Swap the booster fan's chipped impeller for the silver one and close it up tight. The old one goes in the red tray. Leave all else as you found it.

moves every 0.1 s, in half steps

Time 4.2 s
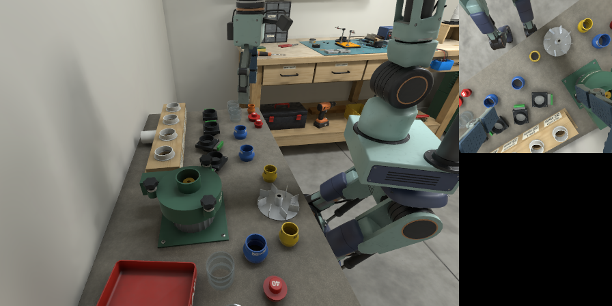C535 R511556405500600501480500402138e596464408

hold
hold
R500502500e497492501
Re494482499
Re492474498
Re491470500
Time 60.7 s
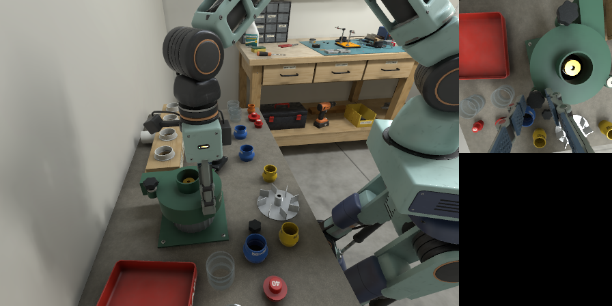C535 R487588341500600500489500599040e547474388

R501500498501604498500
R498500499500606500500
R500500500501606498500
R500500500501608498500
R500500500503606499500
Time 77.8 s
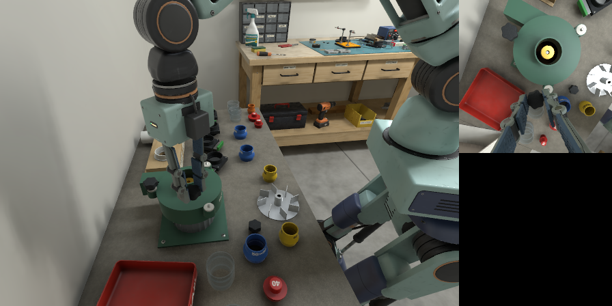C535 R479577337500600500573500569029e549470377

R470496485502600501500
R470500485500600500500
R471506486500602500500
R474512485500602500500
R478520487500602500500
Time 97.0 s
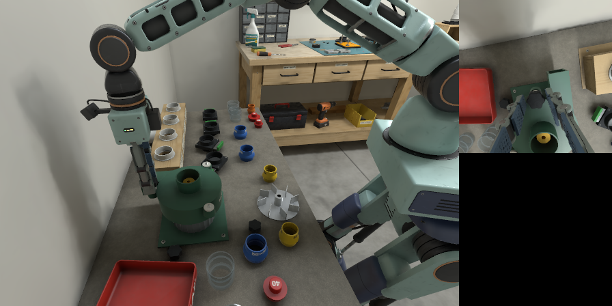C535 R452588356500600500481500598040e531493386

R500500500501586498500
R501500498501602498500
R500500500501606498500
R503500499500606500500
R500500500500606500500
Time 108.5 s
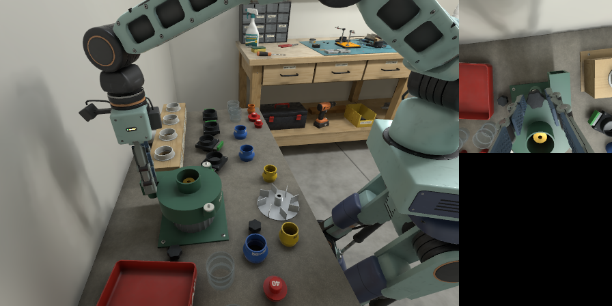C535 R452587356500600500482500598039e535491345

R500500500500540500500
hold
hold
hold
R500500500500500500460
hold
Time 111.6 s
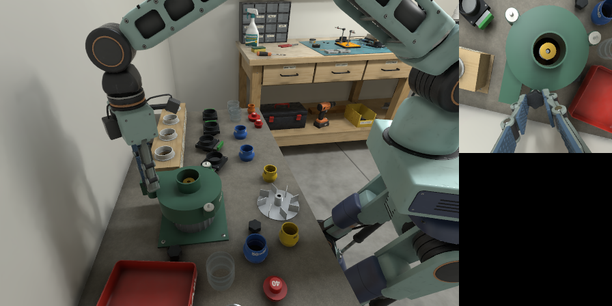C535 R452587356499600501567501426028e534486369

R502500501498392499500
R502500501498392499500
R500500500498394499500
R500500500498394499500
R500500500498394499500
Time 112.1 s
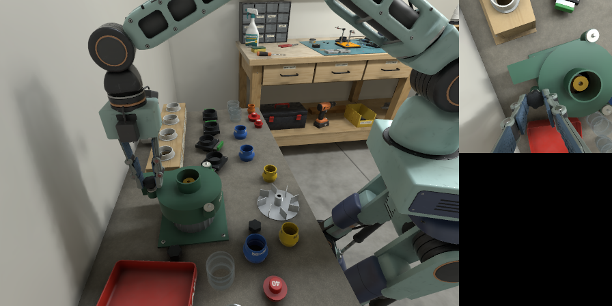C535 R452587356499600501598501518028e533488376

R500498500498392499500
R500498500498394499500
R500496500498394499500
R500496500500392500500
R500496500500394500500
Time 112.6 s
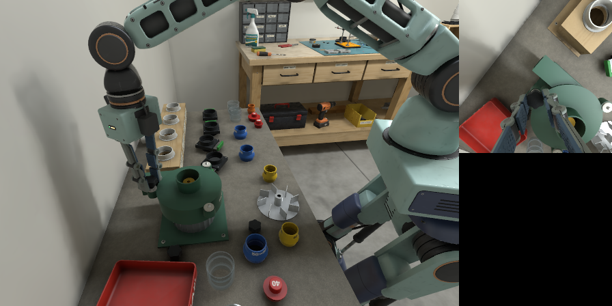C535 R452587356500600500536500593028e532491382

R500498500500394500500
R500498500499418502500
R499500502499460502500
hold
hold
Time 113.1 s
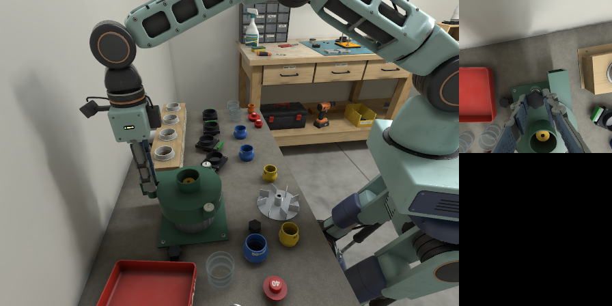C535 R452587356500600500479500598028e532493386

hold
R505478503500516500500
R513458509500536500500
R535452524501562498500
R559460538499586497500
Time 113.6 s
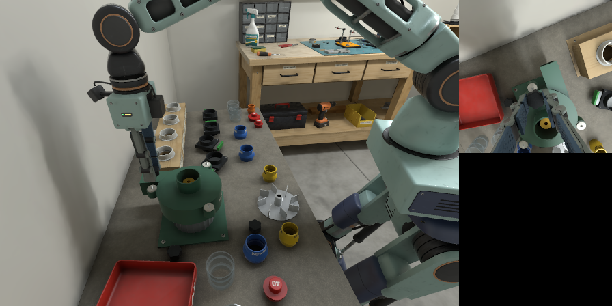C535 R456580359499600500506500600028e536486386

R574474548499596497500
R582490555501600498500
R581498556501598498500
R583500557499600497500
R583500557499600497500
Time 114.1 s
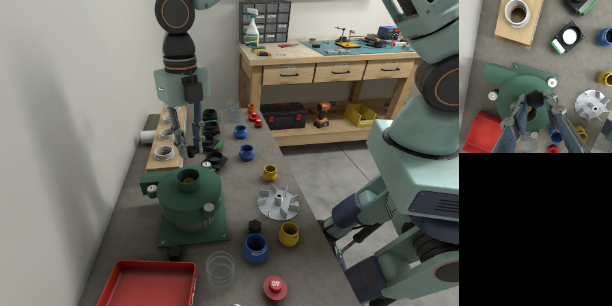C535 R477577373499600500584501555028e555467388

R584500555500598496500
R584502555500598496500
R583506557502600496500
R580520555501600498500
R573536550501596498500
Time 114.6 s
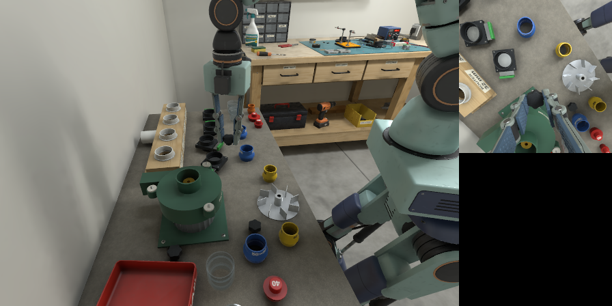C535 R500579388499600500594501465028e571456385

R565558544501598498500
R554572536501600498500
R538586526501598498500
R527592518501592498500
R517592511501572498500
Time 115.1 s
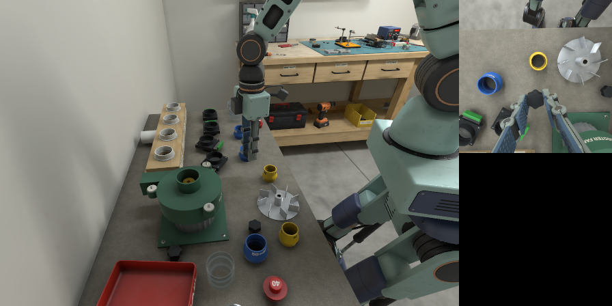C535 R513599397500600500528500404028e565460385

R510586507500546500500
R505572503502524501500
R502552501
R500534500
R499520502
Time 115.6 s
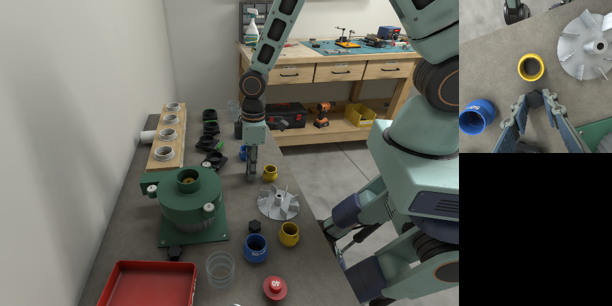C535 R515617398500600500506500400028e552469387

R500510500
hold
hold
R500506500498500499515
hold
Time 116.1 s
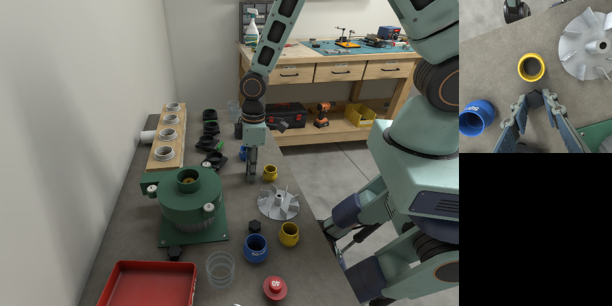C535 R515618398500600500506500400030e552469388

hold
hold
R500488500
R500468500
R499444497
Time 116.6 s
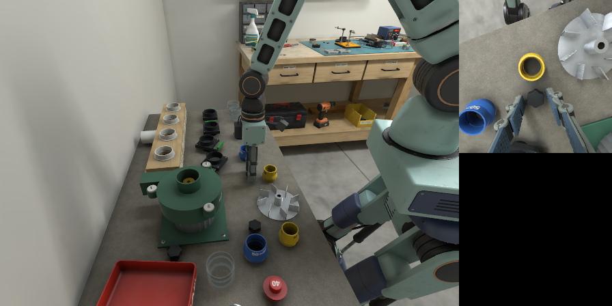C535 R515615398500600500506500400044e554467388

R497422496
R493410492500500500532
R485406486
R474410476
R465416467
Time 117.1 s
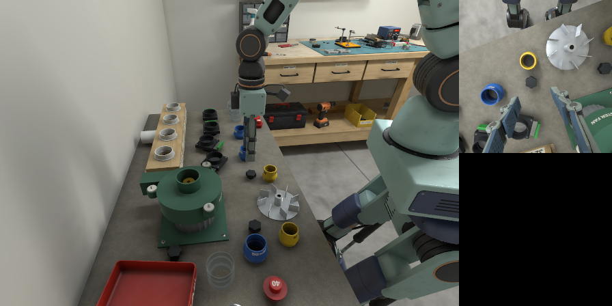C535 R512594396500600500506500400061e569457381

R455430455
R443446445
R434464436
R429480431
R428492430
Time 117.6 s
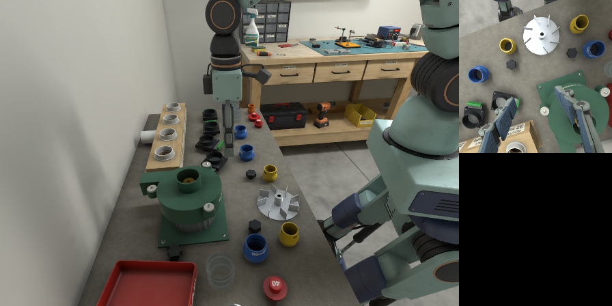C535 R496578380500600500506500400076e567457375

R429498431
R431498432
R434498436
R443500445
R457500456
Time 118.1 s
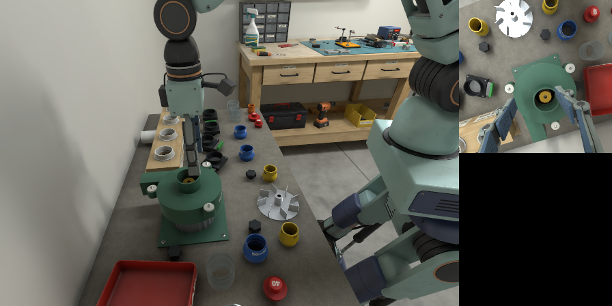C535 R478577362501600501506500400076e554465369

R473500473
R487500489
hold
hold
hold
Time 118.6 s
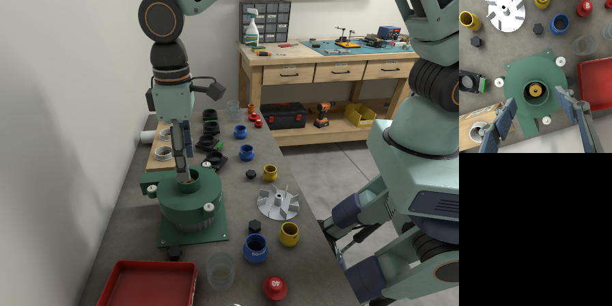C535 R474578359500600500506500400076e551467368

R500522500
R500546500
R498552499
R500544500
R502524501
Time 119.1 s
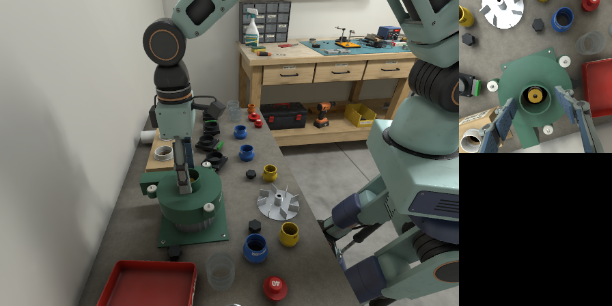C535 R474587359500600500506500400076e547470368

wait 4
R500500500500500500460
R500500500500500500460
R500500500500500500460
hold
hold
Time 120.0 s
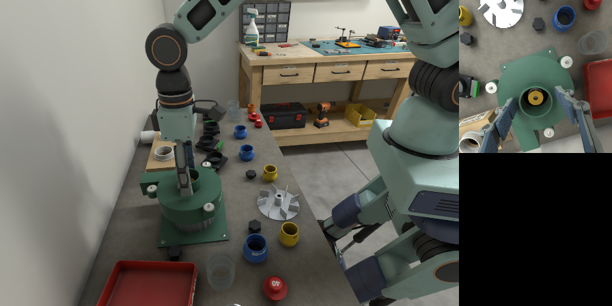C535 R474588359500600500506500400075e547471368

hold
R500500500500500500460
R500500500500500500460
R500500500500500500490
R500500500500500500490
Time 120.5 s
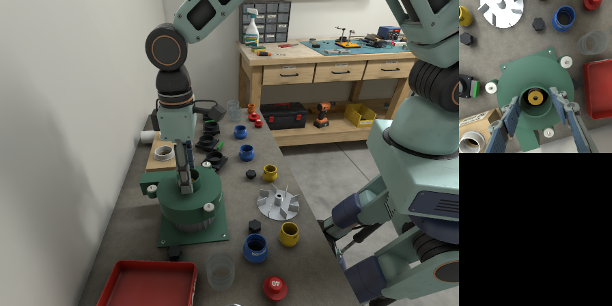C535 R474588359500600500506500400056e547471368

R500490500500500500490
R499470502
R507456513
R523456534
R537468556
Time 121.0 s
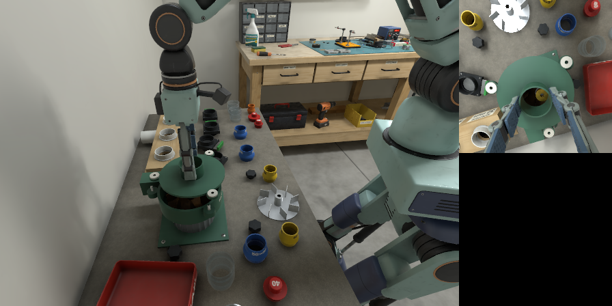C535 R477580364500600500506500400056e552467369

R544482569
R547494571
R547498571
R547498571
R548498573
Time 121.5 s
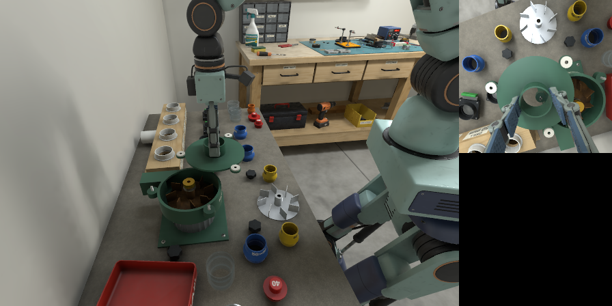C535 R490579383500600500506500400056e562460377

R548498573
R548498573
R547498572
R547498571
R549500572
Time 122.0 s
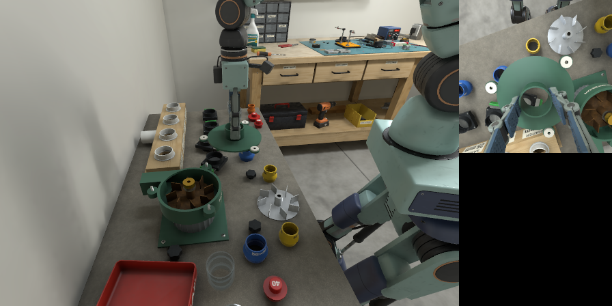C535 R504579403500600500506500400056e570456382

R548500573
R548498573
R547498571
R547498571
R547498572
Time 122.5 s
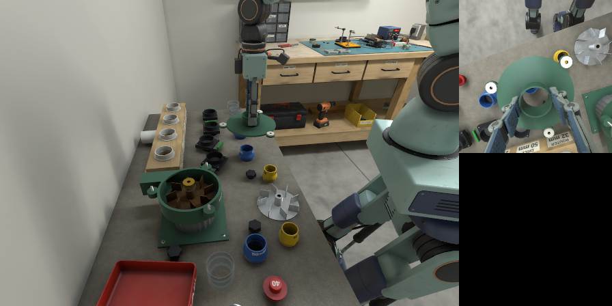C535 R515579421500600500506500400056e576455388

R547502572
R547508571
R546516570
R543528566502500501500
R539544560
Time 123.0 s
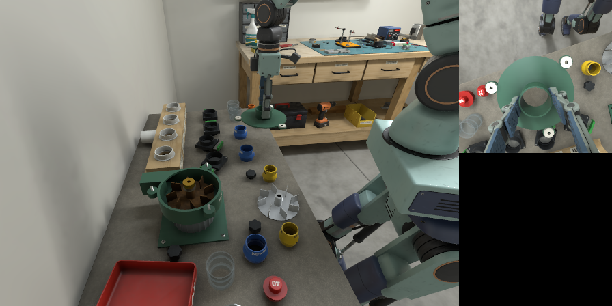C535 R529585442500600500506500400056e578456395

R534558548
R526566538
R518574527
R510578516
R505576507
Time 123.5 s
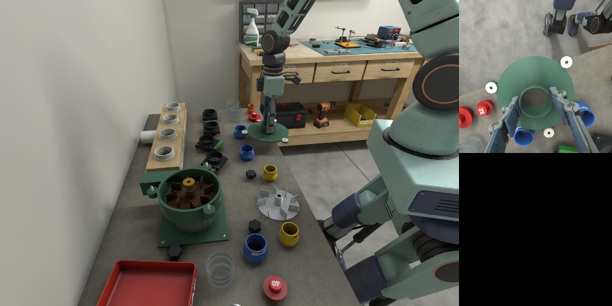C535 R534605450500600500506500400056e571465408

R504564502
R503550499
R500536500
R500524500
R500512500
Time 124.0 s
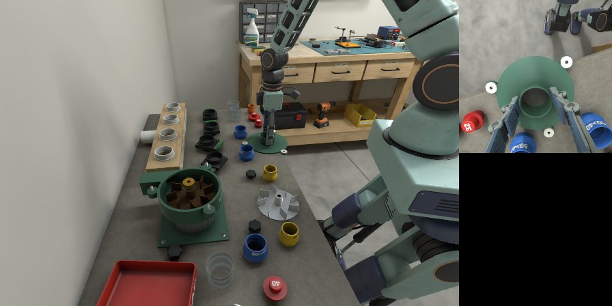C535 R535615450500600500506500400056e566471414

hold
hold
R500510500500500500520
hold
R500510500
hold
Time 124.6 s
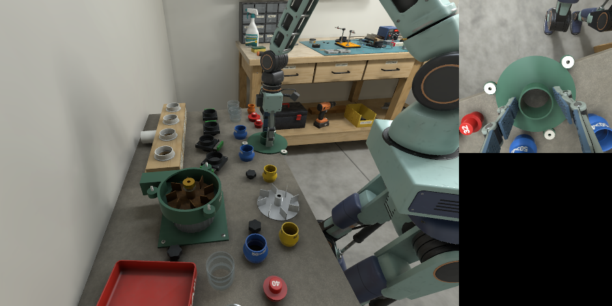C535 R535617450500600500506500400076e565472415

hold
hold
R500486500
R501462498
R498436495500510500500
